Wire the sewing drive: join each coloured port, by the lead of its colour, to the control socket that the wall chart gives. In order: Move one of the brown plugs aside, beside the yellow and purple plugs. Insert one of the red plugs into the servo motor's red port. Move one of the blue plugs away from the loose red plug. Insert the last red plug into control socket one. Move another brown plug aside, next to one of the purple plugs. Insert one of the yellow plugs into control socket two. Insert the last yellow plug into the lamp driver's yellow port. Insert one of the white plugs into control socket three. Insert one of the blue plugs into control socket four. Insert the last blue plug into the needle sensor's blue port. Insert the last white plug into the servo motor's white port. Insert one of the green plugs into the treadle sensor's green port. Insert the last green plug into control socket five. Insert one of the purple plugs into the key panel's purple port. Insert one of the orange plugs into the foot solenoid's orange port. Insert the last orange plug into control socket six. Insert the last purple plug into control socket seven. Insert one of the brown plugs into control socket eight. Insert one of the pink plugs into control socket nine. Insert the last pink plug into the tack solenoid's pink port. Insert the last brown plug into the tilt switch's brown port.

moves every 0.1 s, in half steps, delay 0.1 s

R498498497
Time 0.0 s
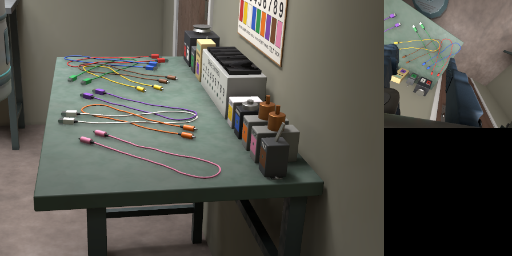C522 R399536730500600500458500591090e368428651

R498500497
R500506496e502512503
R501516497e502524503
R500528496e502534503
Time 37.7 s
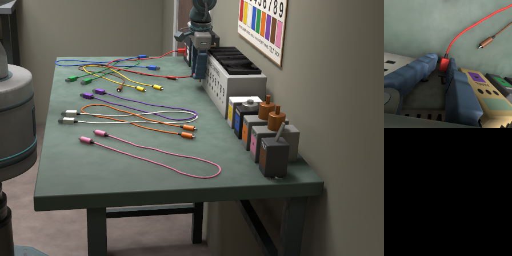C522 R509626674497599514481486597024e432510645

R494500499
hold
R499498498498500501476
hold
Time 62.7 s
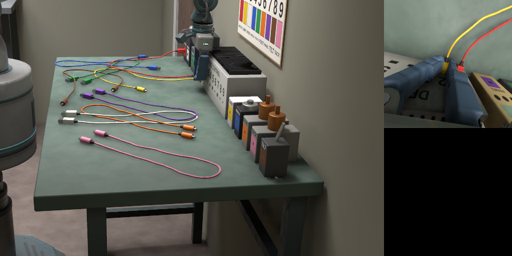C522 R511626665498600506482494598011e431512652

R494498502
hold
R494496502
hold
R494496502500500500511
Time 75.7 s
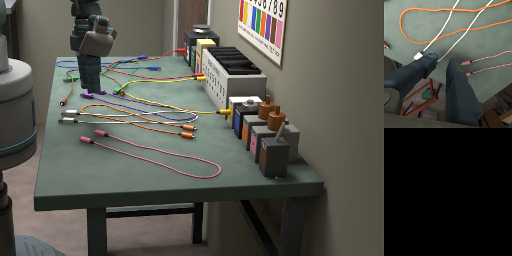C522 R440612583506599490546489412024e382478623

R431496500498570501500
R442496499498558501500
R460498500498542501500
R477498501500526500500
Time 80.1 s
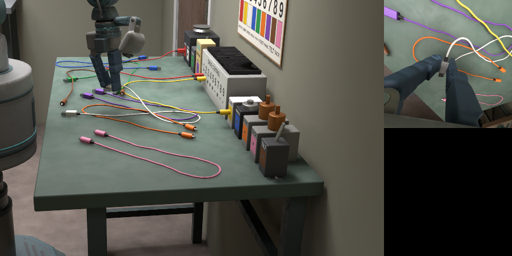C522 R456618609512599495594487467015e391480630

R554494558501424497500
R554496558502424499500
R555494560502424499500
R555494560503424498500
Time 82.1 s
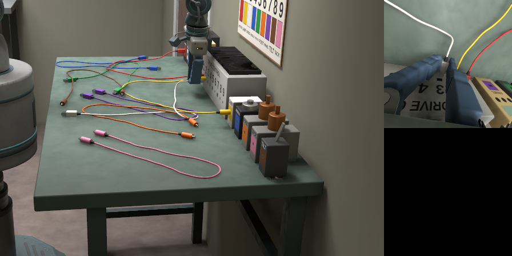C522 R506626657497599515483484597015e429508645

hold
hold
hold
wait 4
R504496502500498500500
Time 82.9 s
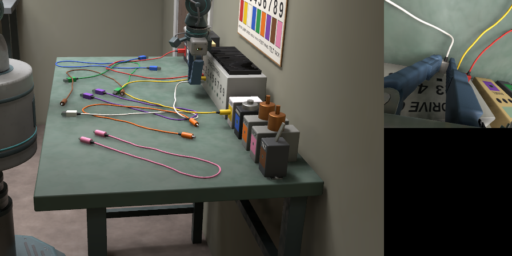C522 R506626657497599515483485597015e429508645

R509496503
R512498504500498500500
R514498503
R514498503
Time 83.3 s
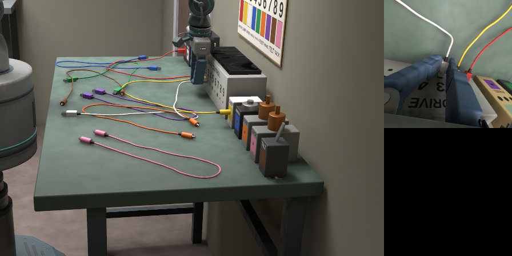C522 R509626657497599515481485597015e430510645

R514496503
R515496505
R520494506
R520494506
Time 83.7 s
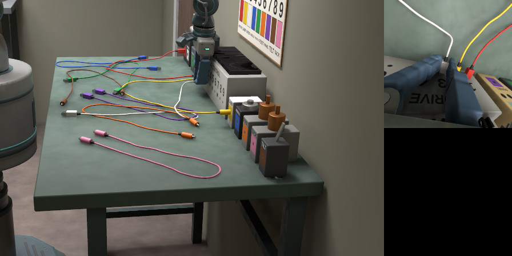C522 R511626658495599515482485597015e432513645

R525494505
R525494505
R515494505
R506496501
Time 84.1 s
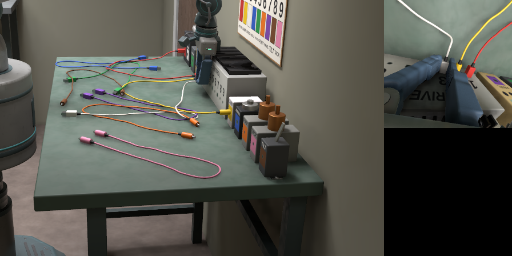C522 R512626658495599515482485597015e433514645

R496498500
R493498500
hold
R494496502
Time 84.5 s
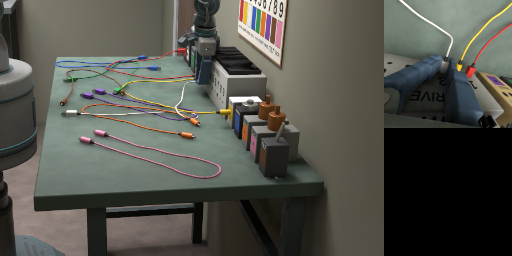C522 R512626658497599515482485597015e432512645

hold
R494496502500500500510
hold
hold
hold
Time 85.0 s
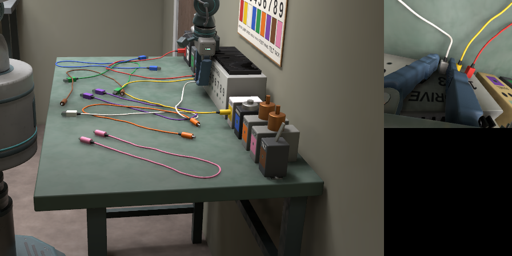C522 R512626658497599515482485597025e432512645

R497496499
R494488499
R490474499
R486460500
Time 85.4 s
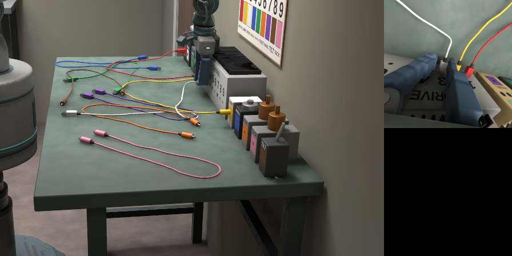C522 R511624658497599515482485597025e431510645

R481452500
R464454504500498500500
R448462512500496500500
R441472541500490500500
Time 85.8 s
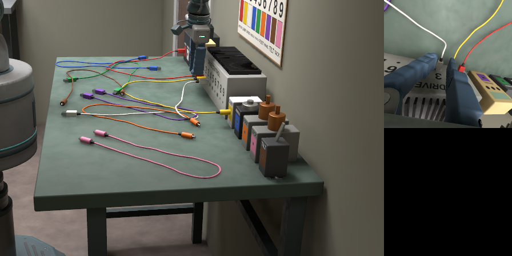C522 R504615658497599515480485597025e424502645

R440482570498486501500
R443492596498482501500
R447496610500480500500
R449496616500478500500
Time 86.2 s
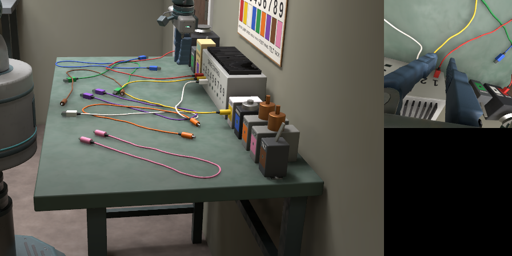C522 R493613676496599514469486594025e417497654

R449494616500478500500
R446496616500478500500
R448496615500478500500
R449496616500478500500
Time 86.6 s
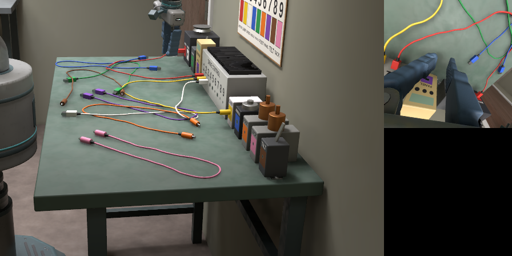C522 R482613701494599512454487588025e412495665

R449496616500478500500
R449496616500478500500
R450496614500478500500
R450496614503478501500
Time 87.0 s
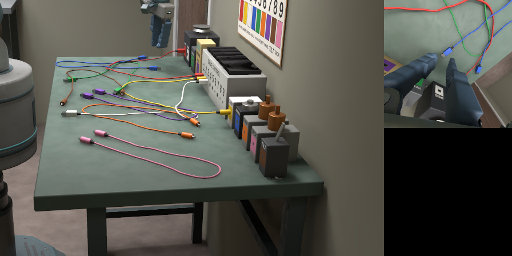C522 R473612722493599510442488581025e409496674

R450496614503478501500
R452496610502478499500
R455498600500480500500
R467496574500486500500
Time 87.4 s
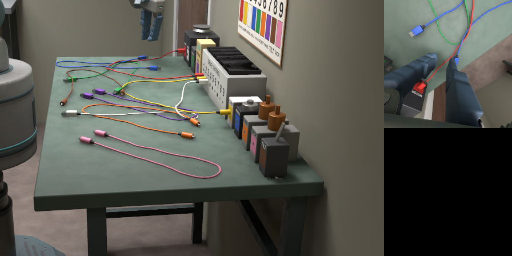C522 R462612749491599508429488569025e404500689

R479496545501492502500
R490496518503496501500
hold
R499498498
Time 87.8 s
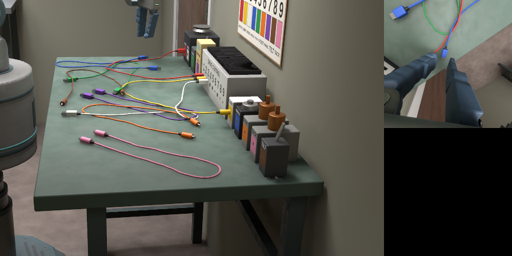C522 R459612755491599508426488566025e403502692

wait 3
R500496496
R500496493
hold
hold
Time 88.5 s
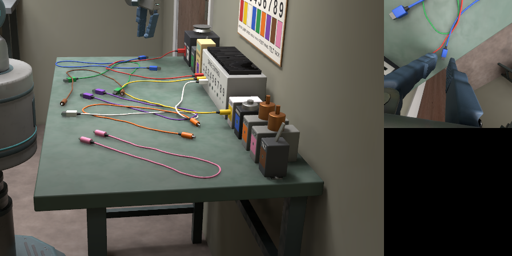C522 R459612755491599508426488566025e403502692

hold
R497510499
R494526499498498501500
R489550498497498502500
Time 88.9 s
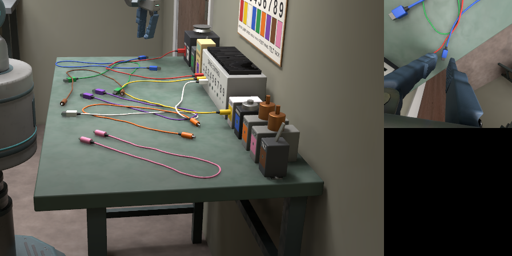C522 R459615755490599507426488566025e404503693

R489566498495498503500
R488570496496498505500
R492562498498498504500
R493544497498500501500
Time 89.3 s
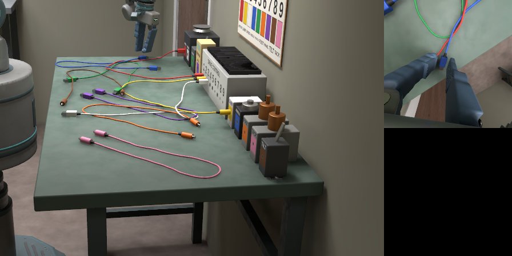C522 R457629755487599504425487565025e408510698

R498530497
R500516496
R500510496
hold
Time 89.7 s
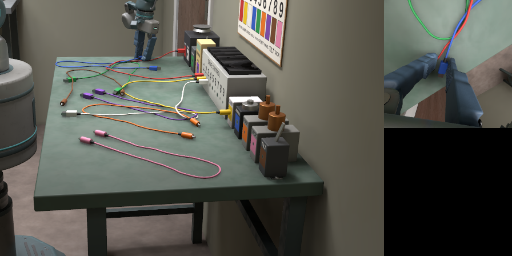C522 R457634754488599504425488565024e409512699

hold
hold
R499502498501500502476
hold
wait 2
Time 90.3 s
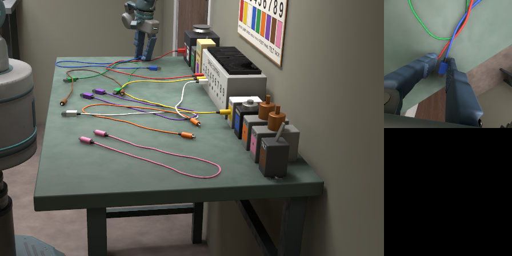C522 R457634754488599504425488565021e409513699

hold
hold
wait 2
R499488498
R498472497
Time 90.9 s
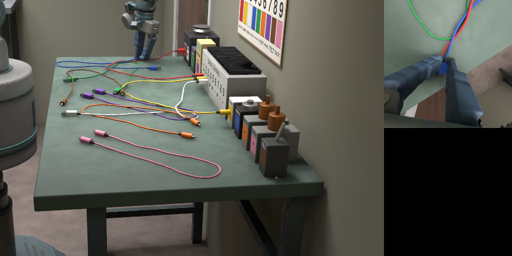C522 R457634754487599504425488565015e409512699

R500444493
R504430481500502500500
R517436456500508500500
R527454428500512500500
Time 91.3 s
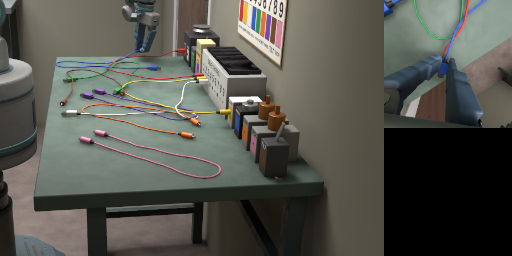C522 R457623752487599504426488566015e407506694

R539474401502518499500
R544486384502520499500
R547492374502522499500
R548492376499522498500
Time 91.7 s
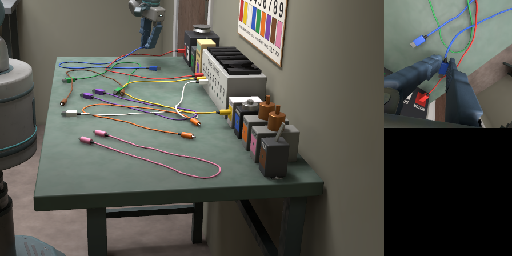C522 R466618731488599508435487575015e409499680

R548494376499522498500
R548494376499522498500
R547492374499522498500
R548492376499522498500
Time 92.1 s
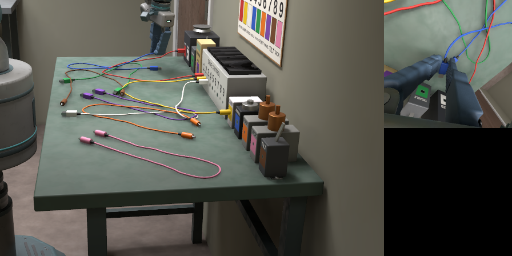C522 R477618705490599510448486585015e412496667

R548492376501522497500
R548494376501522497500
R548492376499522498500
R548492379499522498500
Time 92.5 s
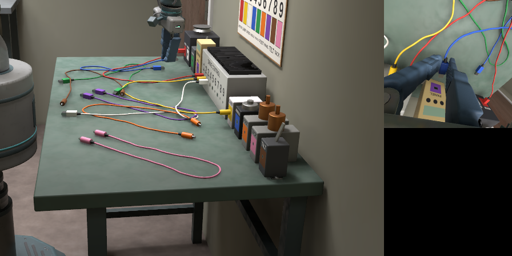C522 R487616679493599513463486592015e416496654

R548494379499522498500
R548496383499522498500
R547510403499518498500
R546524432499514498500
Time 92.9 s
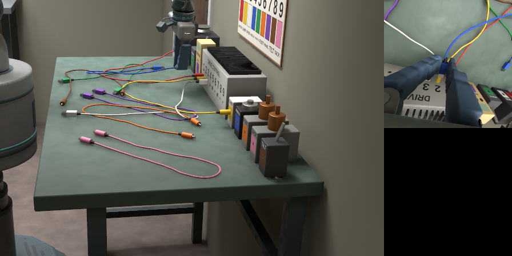C522 R498616654496599514478486596015e422500643

R540538467499508498500
R533542493
R522532505
R510516505
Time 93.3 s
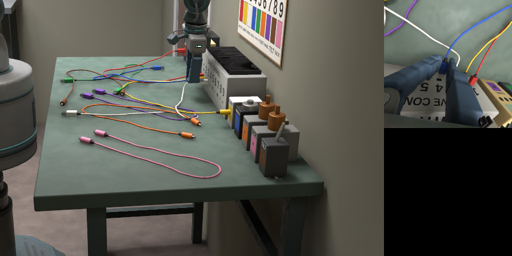C522 R506623648497599514483486597015e428507640

R502502503
R498498501
hold
R498498501
hold
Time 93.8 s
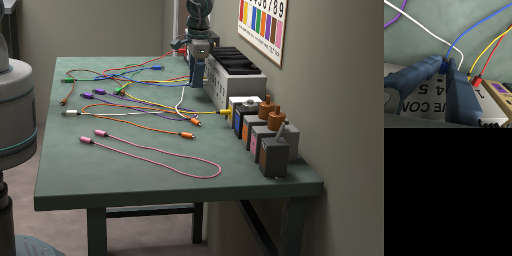C522 R507626648497599514482486597015e429509641

hold
R497496502
R496496505
hold
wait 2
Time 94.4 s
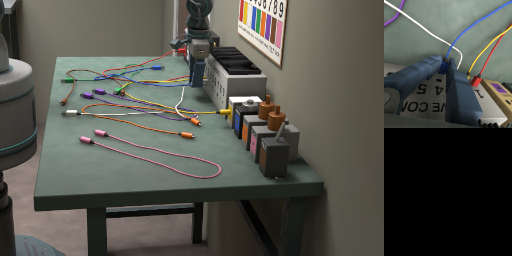C522 R507626649497599514482486597015e429508641

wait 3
R503498501
R510498501502498499500
R514498503
R512498504
